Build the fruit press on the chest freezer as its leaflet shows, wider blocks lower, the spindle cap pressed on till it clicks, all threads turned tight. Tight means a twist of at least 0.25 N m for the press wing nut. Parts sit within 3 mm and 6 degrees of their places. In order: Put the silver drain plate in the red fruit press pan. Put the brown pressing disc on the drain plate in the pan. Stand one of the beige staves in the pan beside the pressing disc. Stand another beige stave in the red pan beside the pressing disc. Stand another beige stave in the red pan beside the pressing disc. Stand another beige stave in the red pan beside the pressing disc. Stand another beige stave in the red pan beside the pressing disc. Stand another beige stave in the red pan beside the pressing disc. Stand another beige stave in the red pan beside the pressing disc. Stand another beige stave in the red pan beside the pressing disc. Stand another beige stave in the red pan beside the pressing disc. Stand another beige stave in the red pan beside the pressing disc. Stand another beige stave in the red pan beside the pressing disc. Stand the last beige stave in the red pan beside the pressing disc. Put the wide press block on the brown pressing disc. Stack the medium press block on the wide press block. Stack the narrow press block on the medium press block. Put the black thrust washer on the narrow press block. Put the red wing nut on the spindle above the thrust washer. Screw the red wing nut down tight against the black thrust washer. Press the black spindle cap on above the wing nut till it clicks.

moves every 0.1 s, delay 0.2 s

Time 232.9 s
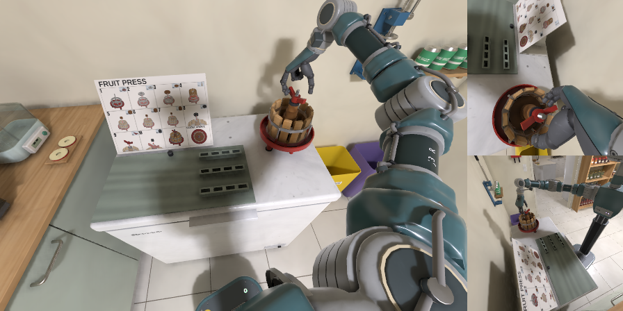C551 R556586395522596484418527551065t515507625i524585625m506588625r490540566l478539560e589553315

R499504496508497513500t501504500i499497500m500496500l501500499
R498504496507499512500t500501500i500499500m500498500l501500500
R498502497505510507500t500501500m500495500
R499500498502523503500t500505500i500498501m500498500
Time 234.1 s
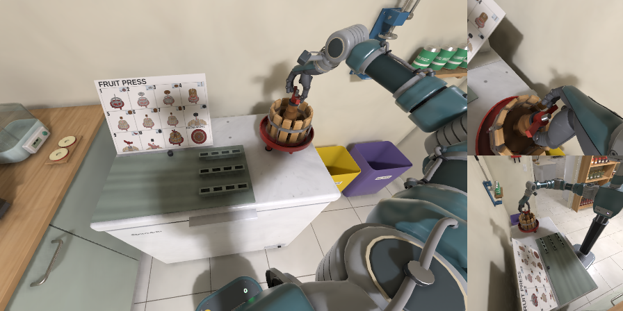C551 R554589396498600500476500597057t515510624i523582626m507582625r490540566l479539560e602555301

R500499500500532500500t501501500
R500499500500532500500
R500499500500533500500t502507500i500497500m499497500r500500499l500500499e486499518
R501499499500532499500t503513499i500495499m499494499r500500497l501500497
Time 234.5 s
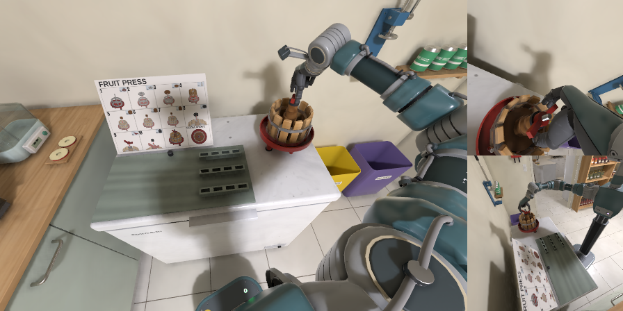C551 R555589396498600500522500597059t513508624i523582626m507583625r490540566l479539560e599556306

R501499499500531499500t504518499i500493499m499492499
R501499499500527500500t505516499r500500497
R501499499499517500500t506511500i500499500m498494499r500500497l501500497
Rt508506500i500503500m497495499
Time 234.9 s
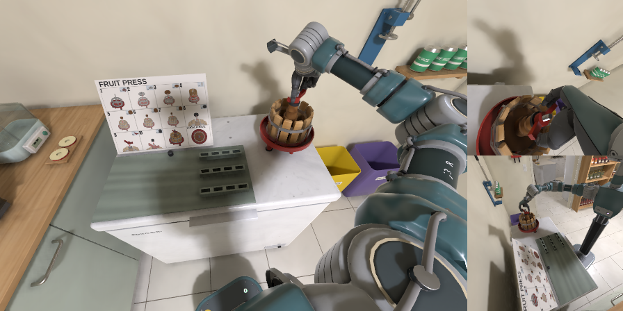C551 R555590396499600500562501578052t508512624i523576625m509583625r490540564l479539557e592556313

R501499498500503500500t509504501i500504501m497496500r500500497
Rt509503501r499501498l500501499
Rt509503501i500502501m497497500
R501499498499500500500t509503501i500501500r499501500l500501500
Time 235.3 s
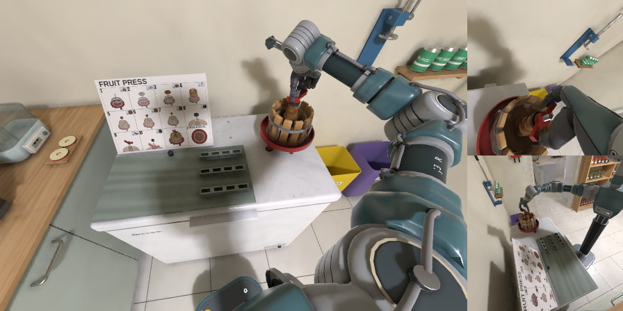C551 R555590396498600501569501572054t506512623i523579625m510584625r491540560l480539554e591556313

R501499498499490500500t509502501i500502500m497498500r500500501l500500501
R500499497500479500500t509499501i500503500m497500500r500499503l500500503
R500499497500475500500t507498501i500504500m498501500r500498503l500500503
R499496497500476500500t504498500m498502500r500499503l500500503
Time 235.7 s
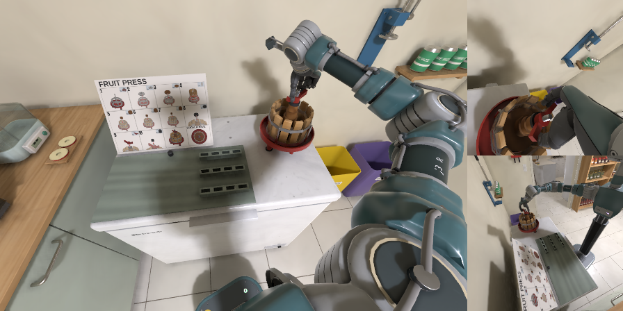C551 R555590396499600500561501580056t510511624i524581626m509583626r490540560l479540555e594556311

R497486498500485500500t501499500r500500502
R494475498500494500500
R479472495500496501500r500501502l500500501
R462475491501494501500
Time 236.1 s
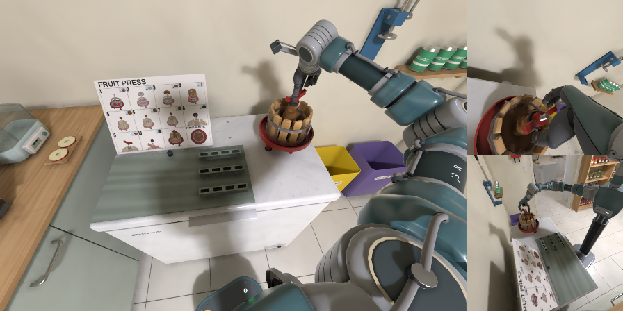C551 R554586396499600500537501593060t515509625i524584626m506584626r490539564l478540558e596555309

R446483488501487500500l500499501
R435491486500480499500
R431499485500474500500
R430505485500470500500
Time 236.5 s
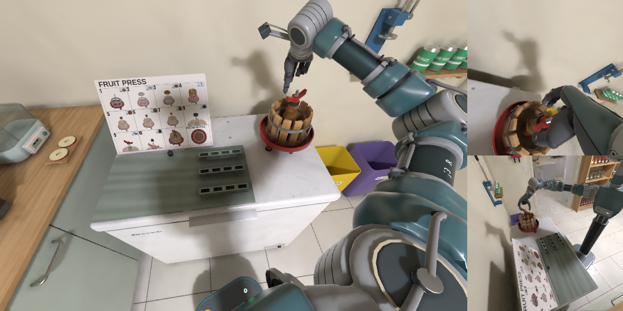C551 R537577393499600500523500597060t515509625i524584626m506584626r490540566l478540559e589555315

R431509485500467500500
R431512485500465501500
R432515485500463501500e480496514
R433517486500462501500
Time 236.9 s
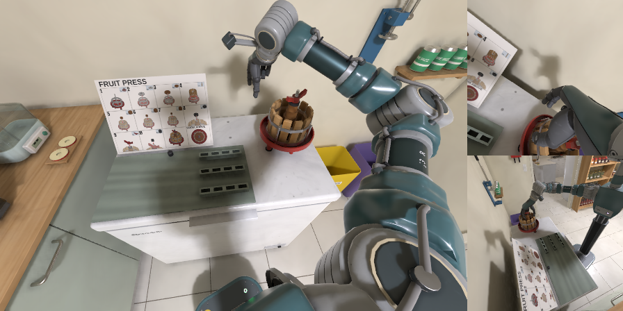C551 R508580386499600500478500598060t515509625i524584626m506584626r490540566l478539559e580557322

R435519486500462501500
R435524486500462501500
R436527487500463501500
R436530487500464501500
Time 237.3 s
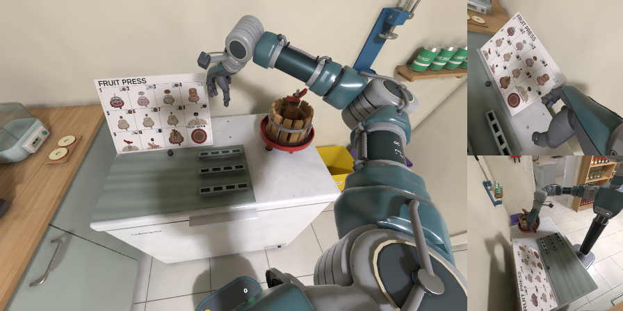C551 R479587380499600499429500571060t515509625i524584626m506584626r490540566l478539559e567558329

R438534487501466501500e450516512
R441538488501468501500e447518508
R446543489501471501500
R451548489500476501500
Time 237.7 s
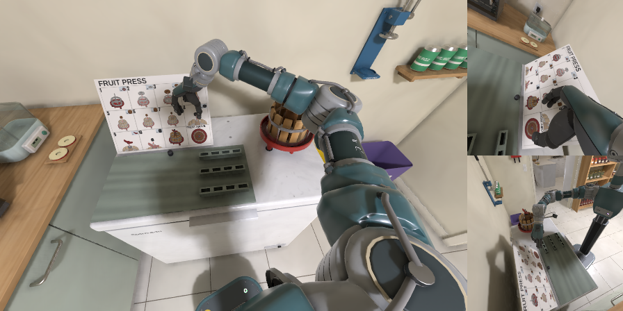C551 R453600375499600499403499526060t515509625i524584626m506584626r490540566l478539559e546565334

R460553491500483500500
R471555493501489500500
R484545495
R494531497
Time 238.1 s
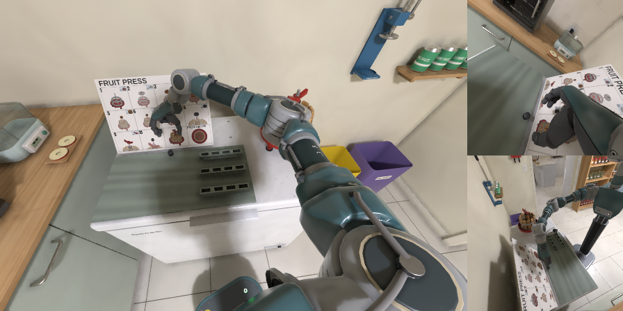C551 R433622371499600498400499494060t515509625i524584626m506584626r490540566l478539559e525576332

R499515498
hold
hold
hold
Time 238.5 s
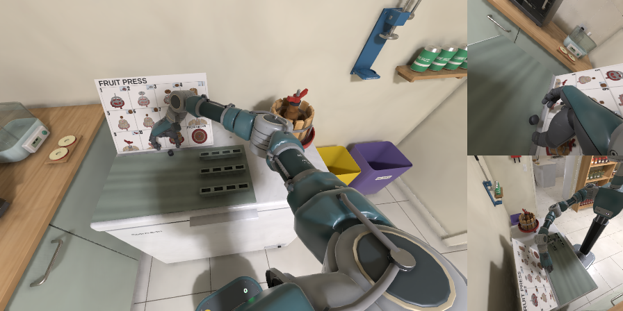C551 R430634371498600498400498492060t515509625i524584626m506584626r490540566l478539559e523581330

R500500499
R500501499t500502500i500498500m500497500
R499509498t500504500i500496500m500495500
R499517498500499500500t500504500i500496500m500495500
R500520498t500504500i500495500m500495500e493506497
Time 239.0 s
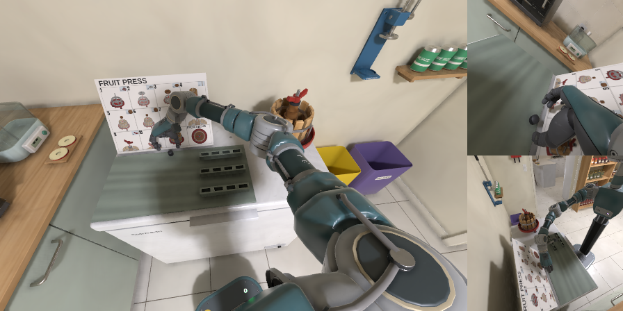C551 R430634371498600498400498492058t515510625i524583626m506583626r490540566l478539559e522581330

R500517498t500504500i500495500m500495500
R500510499t500504500i500495500m500495500
Rt500504500i500494500m500495500
Rt500504500i500494500m500494500
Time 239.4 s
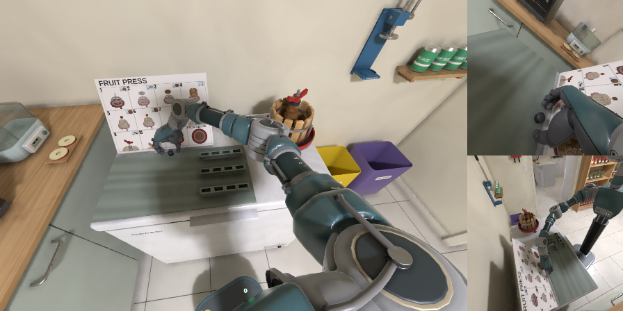C551 R430642371498600498400498491046t515515625i523577626m506576626r490540566l478539559e521584329

R500499498t500504500i500494500m500494500
Rt499505500i500494500m500494500
Rt499505500i500494500m500494500
Rt500505500i500494500m500494500
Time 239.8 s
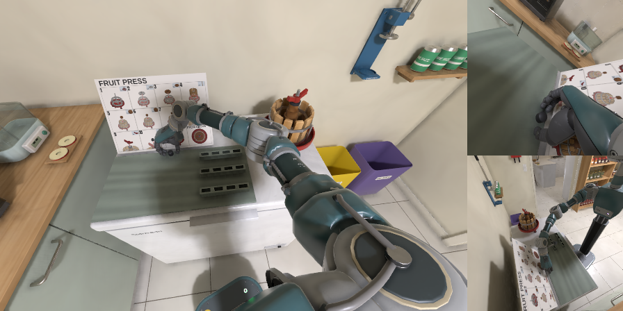C551 R430642371498600498400498491035t516520625i523570626m506569626r490540566l478539559e521584329

Rt500505500i500494500m500494500
Rt500506500i500494500m500494500
Rt500506500i500494500m500494500
Rt500506500i500494500m500494500
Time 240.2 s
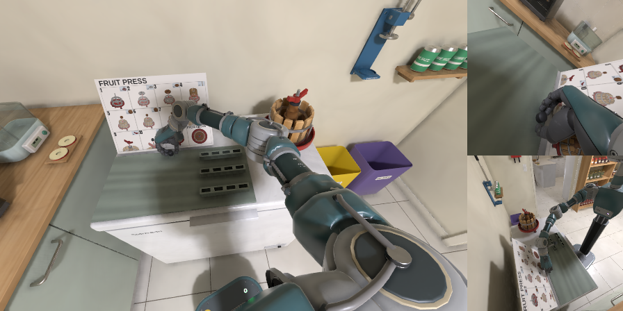C551 R430643371498600498400498491021t515526625i524563626m506562626r490540566l478539559e521584329

Rt500502499i500498499m500499499
Rt501510497i499495498m500496497r500500499
Rt502518494i498492497m500493496r500500497l501500497
R500497499t502523492i498489496m500490495
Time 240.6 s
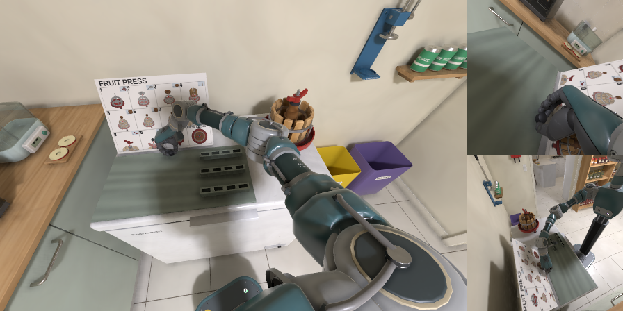C551 R430642371498600498400498491016t515528625i524559626m506559626r490540566l478539559e521584329

R500485498r500500497
R500472498i498488495m499490495r500500497l501501498
R500467498l501501498
R499471498r500500497l501501498
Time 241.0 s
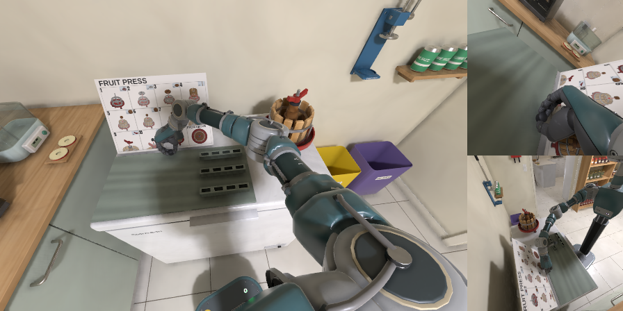C551 R430638371498600498400498491012t515531624i524559626m507558625r490540562l479539556e522581330

R500482499r500501497l500500498
R500493499
Rm500490496r500501498l500500498
hold
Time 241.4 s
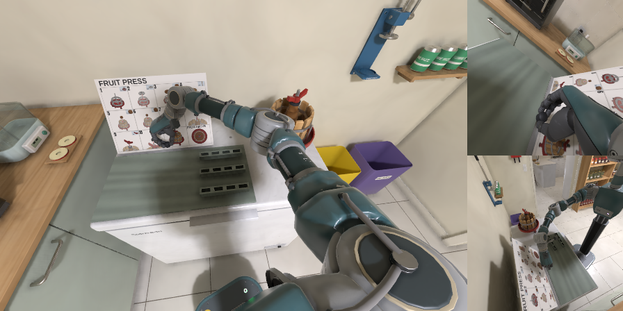C551 R430629371498600499400498491012t515531624i524558625m506558625r490540559l479540554e523578331

R501499498
R511494500r499501499l500501499
R525488503
R542480507500501501500e538492505
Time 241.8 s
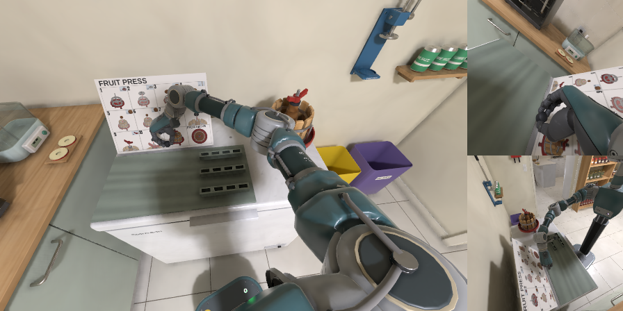C551 R431628371498600498400498491012t515531624i524558625m507558625r490541558l479540552e525578332

R554475509500503501500r500501499l500501499e549490503
R560472510500505500500e552487500
R560471509499506500500
R560470510499506500500
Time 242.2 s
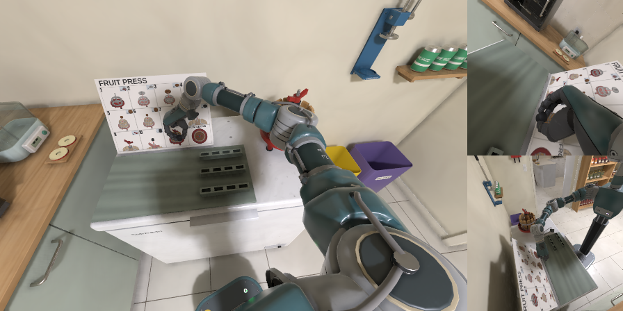C551 R450619375497600499400497494012t515531624i524558625m507558625r490542556l478542551e545574332

R560471510500507500500
R560471510500507501500
R561471510499508501500
R561471510499508500500e537484485
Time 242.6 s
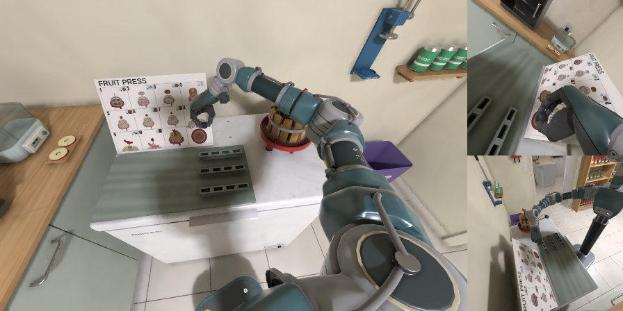C551 R476607380497600500400497504012t515531624i524558625m507558625r490542556l478542551e566569328

R560471510500508500500
R560472510500507500500
R561472510499507501500
R562473510499507501500
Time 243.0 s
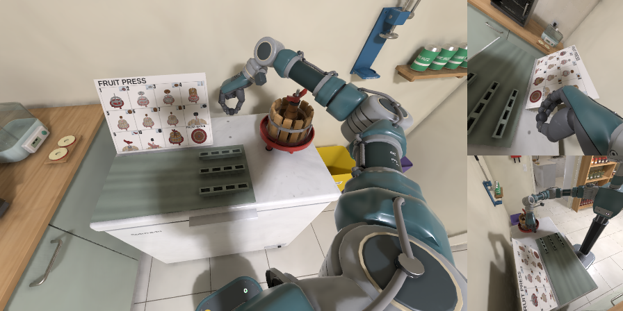C551 R502595385495600500401495516012t515531624i524558625m507558625r490542556l478542551e581563321

R561473510500507500500
R561473510500506500500
R561475510500505500500t503520494e509489493
R558480509e504489497
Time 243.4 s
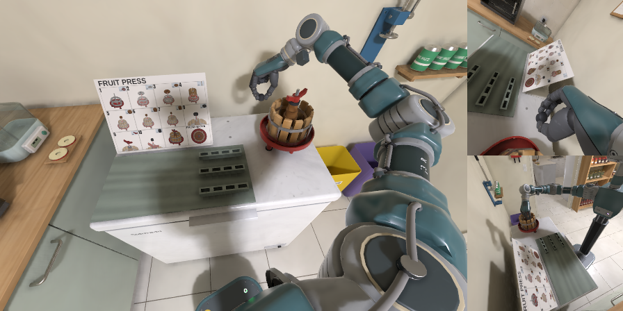C551 R529583390494600500403494525012t515531624i524558625m507558625r490542556l478542551e589559315

R551485508500502499500e499492501
R535495505e498496502
R519503502
R508504500
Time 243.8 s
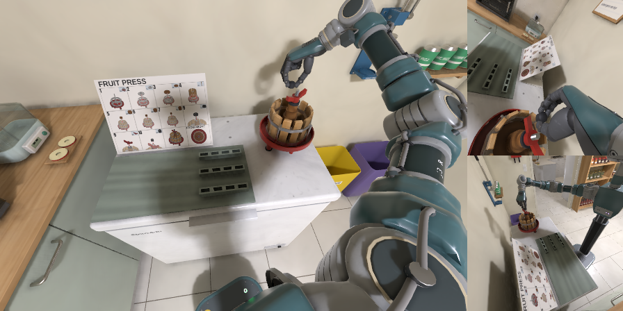C551 R552576395493600500405494530012t516530624i524558625m507558625r490542556l478542551e590555314

hold
hold
hold
hold
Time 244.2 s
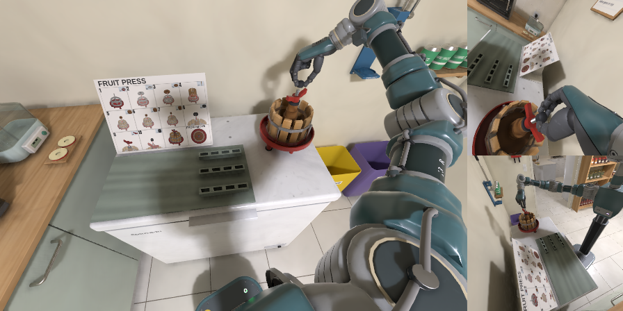C551 R556577395494600500405494530012t516530624i524558625m507558625r490542556l478542551e590555314

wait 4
R498499498
hold
hold
hold
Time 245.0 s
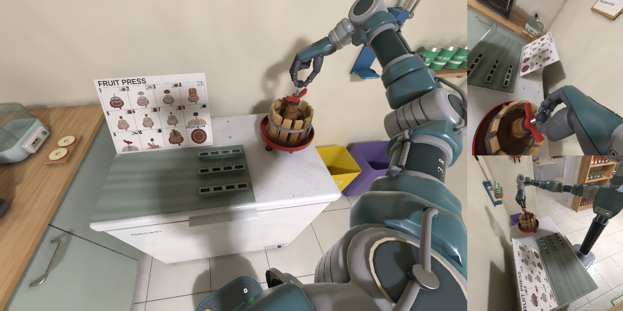C551 R555577396494600500405494530012t516530624i524558625m507558625r490542556l478542551e590555314

R499501498t503527490i497486495m499487494r500501500
R499504498t503528488i497485494m499487493
R500506498t503528488m499486493
R500506498
R499506498501500500500
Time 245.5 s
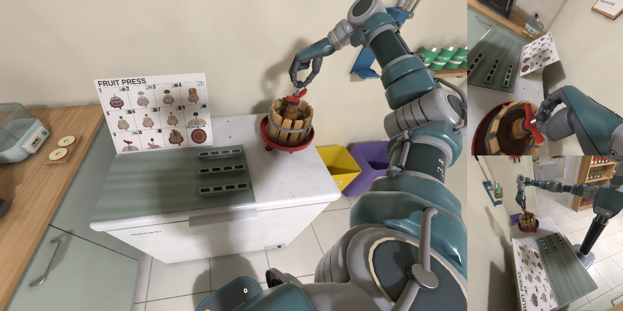C551 R555579396494600500405494530011t516531624i525558625m507558625r490543556l478542551e590556314

R499506498502500500500
R499508498
R499511497
R499511498
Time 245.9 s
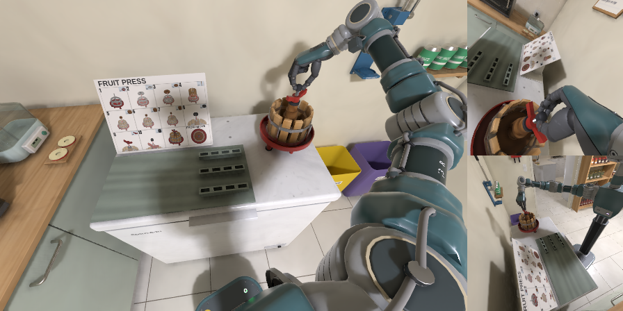C551 R555581396494600502405494530011t515531624i525558625m508558625r490543556l478542551e592557313

R499510497
R499510497
hold
hold
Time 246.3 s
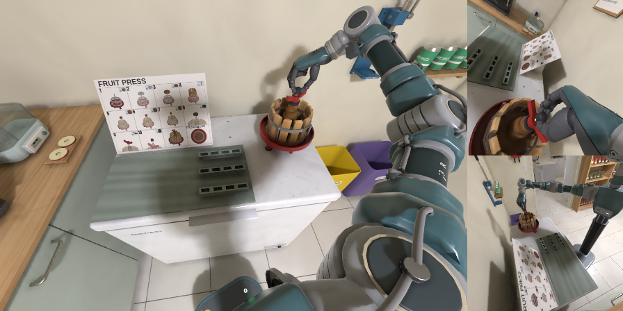C551 R555584396493600503405493530011t515531624i525557625m507558625r490543556l478542551e592558313

R500506498
R500502498
R499499498
R499496497
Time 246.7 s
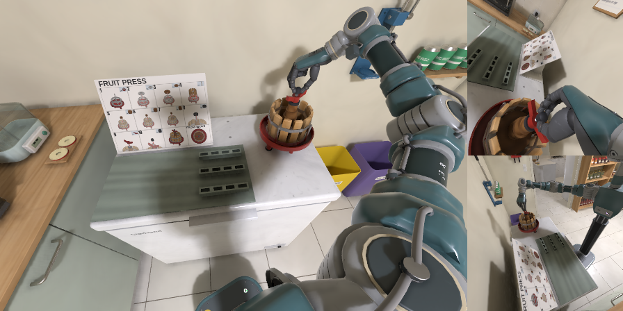C551 R555584396493600502405493530011t515531624i525557625m507558625r490543556l478542551e592558313

R499496497
R499496497
hold
hold
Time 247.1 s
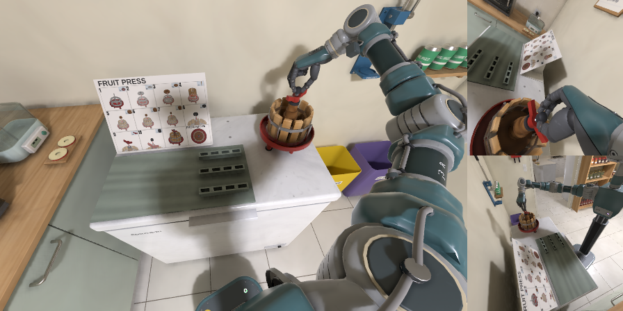C551 R555583396494600502405494530011t515531624i525557625m508558625r490543556l478542551e592557312

R499497497t501515496i498493498m499493497
R499499497t501500500i500499500m500499500
Rt500499500i500501500m500501500
Rt500499500i500502500m500502500
Rt500499500i500502500m500503500
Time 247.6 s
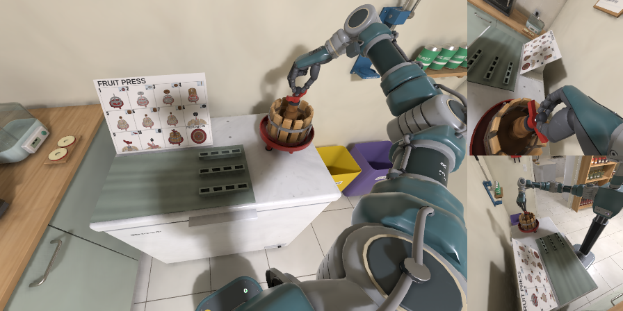C551 R555583395494600502405493530014t515529624i525558625m508558626r490543556l478542551e592557312

Rt500498500i500503500m500503500
Rt501493500i500510500m500511500r500498503l500498503
Rt501488500i499515500m499517499r500499503l500499503
Rt500485500i499518500m499518499r500498507l501498506
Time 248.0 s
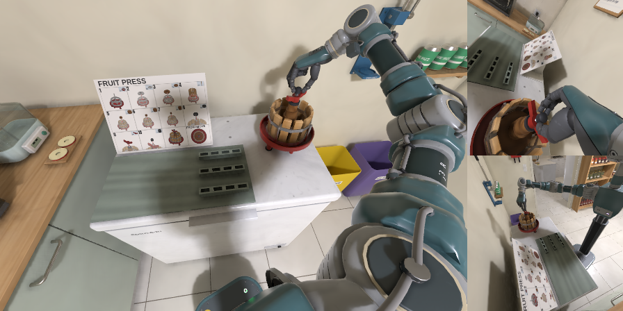C551 R555583395494600502405494530022t514525624i525563625m508564626r490543557l478542551e592557312

Rt500486500i499516500m499515500l500500504
Rt500492500m500508500r500500504l500500503
Rt500497500r500500502l500500502
Rt500502500i500499500m500499500r500500502
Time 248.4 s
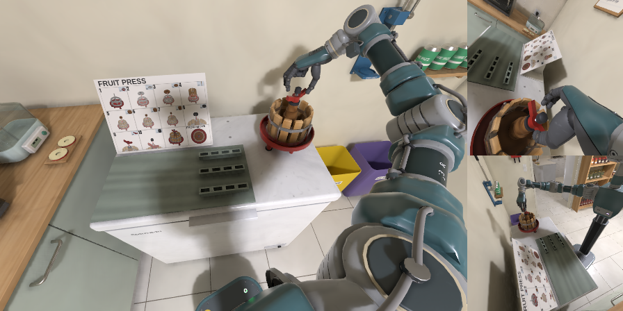C551 R555583396494600502405494530059t515509624i524583625m507584625r490541563l478540557e592557313

R500491498t500497500i500504500m500503500
R500477498t500495500i500506500m500505500l501500501
R505463495r500499501
R513453491
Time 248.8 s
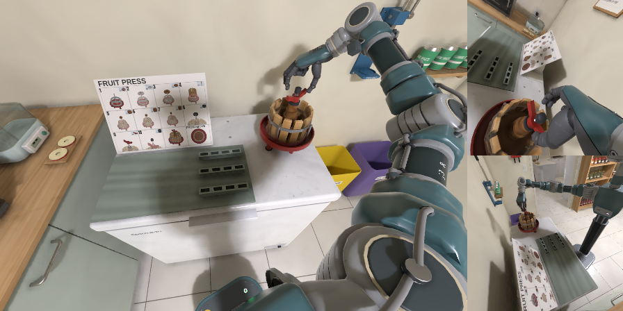C551 R555579396494600502405494530064t515507624i524587626m507586625r490541565l478540558e591556313

R526456486501500501500l500499501
R539468481
R548484477
R550497476
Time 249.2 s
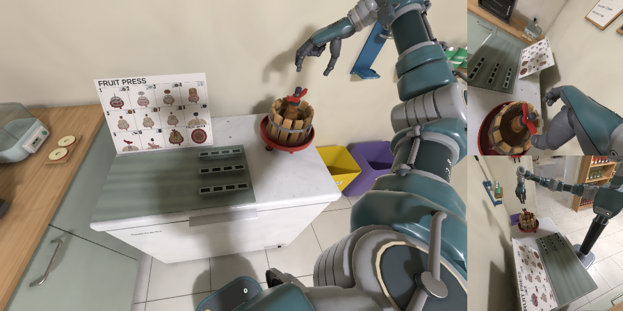C551 R567562391493600503405493529069t515504624i524590625m507589625r490540566l479539559e592551312

R541507480
R527513487
R513512493
R504506496
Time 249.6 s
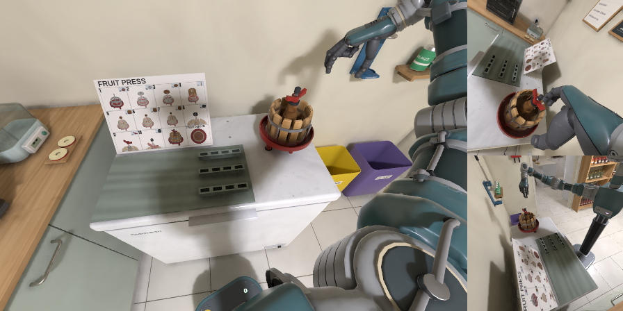C551 R584564384493600503405492529070t515504624i524590625m507589625r490540566l478539560e598552306

hold
hold
hold
hold
